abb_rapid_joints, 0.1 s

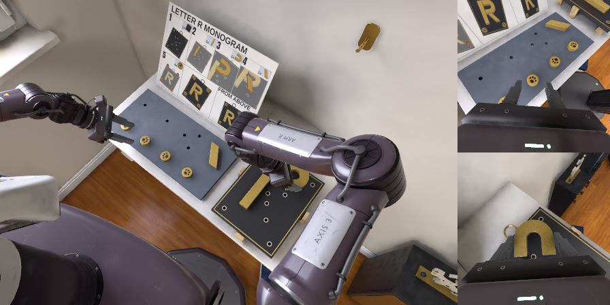R joints 97 15 -125 96 -84 -19 53, 496 -194 80, 28 -49 -82, -86 -50 0, 82. L joints -16 94 -18 109 -27 20 -130, 423 328 71, 32 -55 -77, -86 -50 0, 50. Torso joints 742. Base. Camera 125 -172 906, 39 20 -90, 41 -91 -2
T_ROB_R: MoveAbsJ [97.0,15.2,-124.8,95.7,-83.6,-18.6,52.9], vmax, fine, tool0;
T_ROB_R: g_MoveTo 82.0;
T_ROB_L: MoveAbsJ [-16.1,93.7,-17.8,108.6,-27.1,19.7,-129.9], vmax, fine, tool0;
T_ROB_L: g_MoveTo 49.8;
Set_torso [742.4];
Set_base [0.0,0.0,0.0];

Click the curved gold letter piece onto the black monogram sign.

T_ROB_R: MoveAbsJ [98.1,10.1,-127.5,92.1,-83.9,-10.6,61.2], vmax, fine, tool0;
T_ROB_R: g_MoveTo 72.3;
T_ROB_L: MoveAbsJ [-16.3,92.4,-17.2,108.1,-28.2,19.4,-130.9], vmax, fine, tool0;
Set_torso [745.8];
Set_base [-0.1,0.0,0.0];
